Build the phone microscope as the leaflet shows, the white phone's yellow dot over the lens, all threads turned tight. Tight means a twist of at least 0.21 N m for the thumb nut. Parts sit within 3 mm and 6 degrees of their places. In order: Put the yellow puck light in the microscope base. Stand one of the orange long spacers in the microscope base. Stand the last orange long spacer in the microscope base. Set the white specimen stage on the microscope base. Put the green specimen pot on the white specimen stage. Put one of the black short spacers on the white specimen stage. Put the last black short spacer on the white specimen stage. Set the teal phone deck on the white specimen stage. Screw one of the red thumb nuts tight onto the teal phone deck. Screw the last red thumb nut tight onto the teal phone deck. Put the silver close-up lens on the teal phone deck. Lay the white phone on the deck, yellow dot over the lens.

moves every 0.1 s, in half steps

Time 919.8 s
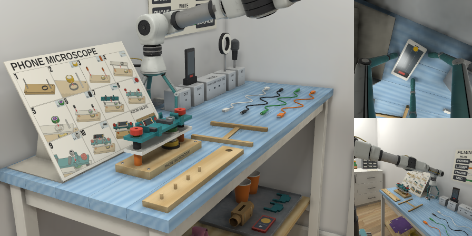C516 R478601598500600500567500575099t500444699i548528700m451528700e554506553

hold
Rt500503500i498499500m502499500
Rt500505500i496498500m504498500
Rt500505500
Rt500505500i496498500m505498500
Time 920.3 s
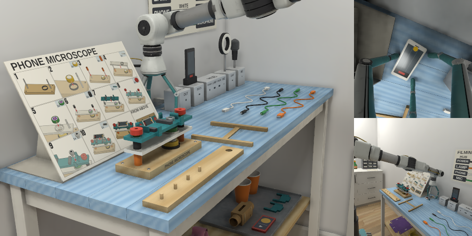C516 R478601598500600500567500575094t500448699i547527699m453527699e553506553

Rt500505500i496498500m505498500
Rt500505500i496498500
Rt500505500i496497500m504497500
Rt500505500i496497500m504497500
Rt500505500i496497500m504497500
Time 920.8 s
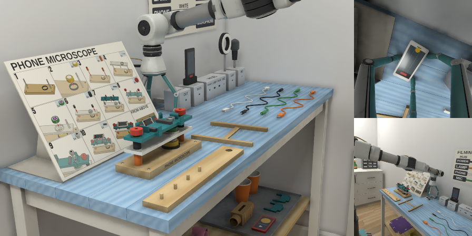C516 R478601598500600500567500575083t500456699i543525699m457525699e554506553

Rt500500501i496498500m504497500
Rt500499500i499500500
Rm504497500
Ri501500500m504497500
hold
Rt500502500i498498500m502499500
R503500495t500507499i492495499m507496499
Rt500511499i486492499m513492499
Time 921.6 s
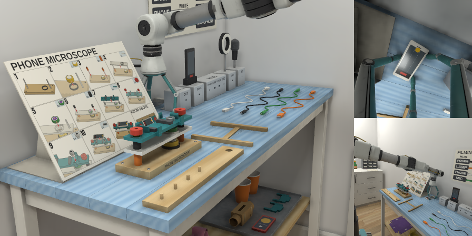C516 R478601598500600500567500575080t500455699i540524699m459524699e553506553

Rt500512498i486492498m515491498
Rt500514498i488491499m513490499
Rt500515498i493491499m510490499
Rt500514498i495490499m507489499
Ri495489499
hold
Ri496489499m506488499
hold
R505496495i497489499m505488499
R512482500
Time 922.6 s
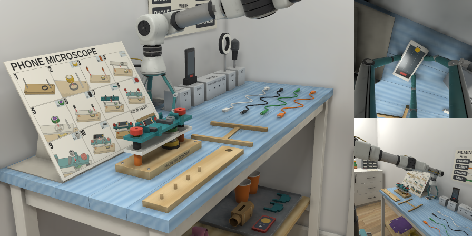C516 R478601598500600500567500575070t500456699i534522699m466522699e553506553

R521462507i497489499m504488499
R534430513
R546406511500502500500i497489499m503488498
R555396488500514500500
R561400459500528500500e593418571
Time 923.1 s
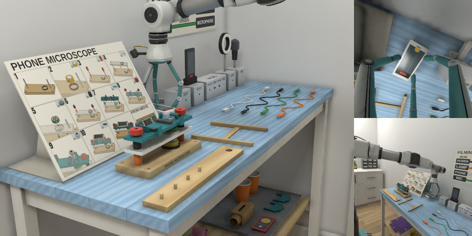C516 R484590600500600501568500574070t500455699i534521699m466521699e565497564

R564404428500540500500
R565408403498548500500
R560416386498550500500
R553424377498550498500
R539438379498550498500
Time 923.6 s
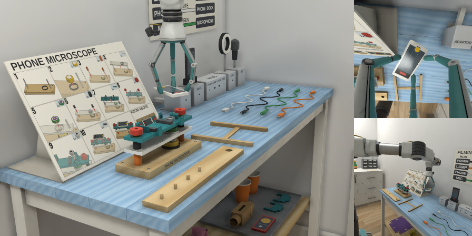C516 R495573583499600501586500551070t500455699i534521699m466521699e583482574

R523452385498550498500
R508466390498552498500
R498474389498552498500
R491482384498552500500
R486486379498554500500e467482485
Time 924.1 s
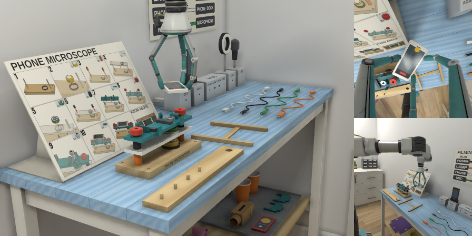C516 R497566562500600501598500519070t500455699i534521699m466521699e584477574

R484488375498554500500
R481488373498554498500
R481490373498552498500
R481490373500552500500
R481490373500552500500
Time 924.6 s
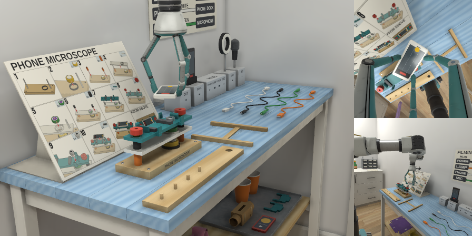C516 R494565538500600500599500484070t500455699i534521699m466521699e575473570

R482490375500554500500
R483492383500554500500
R485496397500550500500
R487510415500540500500
R490526433498526500500e462504473
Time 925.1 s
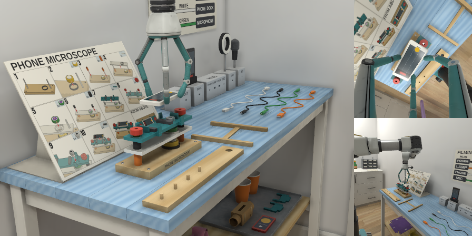C516 R490564517500600500588500452070t500455699i534521699m466521699e564472563

R493536454e471516482
R496536474
R500528488
R501520494
R501512496
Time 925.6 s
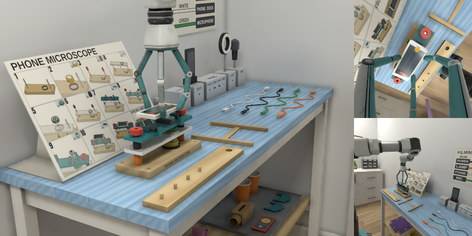C516 R489571512500600499585500447070t500455699i534521699m466521699e560474560

hold
R502502498502500502500
R502500498
hold
hold
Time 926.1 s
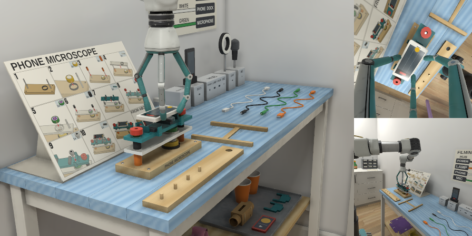C516 R489572512499600500585501447070t500455699i534521699m466521699e560474560

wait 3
R500498498
hold
hold
R500498498
hold
hold
R501504496
R501508496500502498500i498489499
R501512496
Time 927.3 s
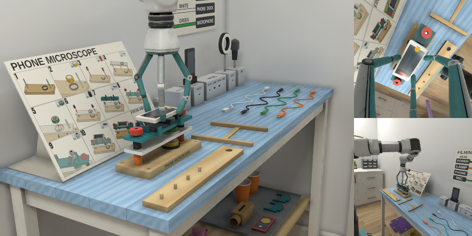C516 R489573512500600500585500447070t500455699i534521699m466521699e559475560

R502512498
R502510498502500500500
R502510498
R500508498
R500508498
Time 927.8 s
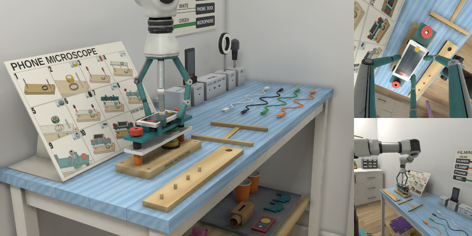C516 R489575512500600501585500447070t500455699i534520699m466521699e559476560

R500506498
hold
hold
Rt500511499i498493499m503492499
R502500498t500504500i500498500m501497500
Rt500499500i501500500m499500500
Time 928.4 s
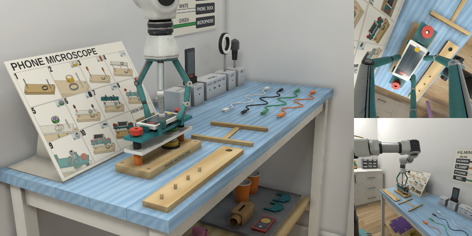C516 R489576512500600501585500447071t500454699i534521699m466521699e558477559

Rt500499500i502501500m499501500
Rt500499500i503501500m498501500
Rt500498500i504501500m497501500
Rt500497500i505502501m496502500
Ri506502501m495502500
Rt500501500i507502501m494502500
Rt500503500i508502501m497501500
Ri509503501
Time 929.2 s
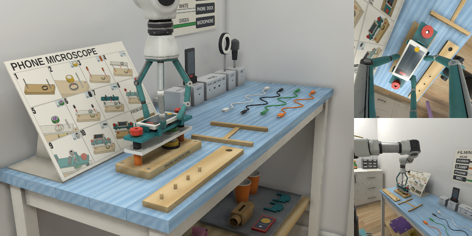C516 R489576512500600501585500447075t500452699i534522699m464523698e558477560

hold
Ri510503501m496500501
Ri511503501
Ri512503501m495500501
Ri512504500m495500500
Ri513504500
R502498500i514504500m494500500
R502482500
R504462497t500500499i515504501m493500501
R509434495t500494500i523508500m485504500
R518412487t500488500i521509500m482507500
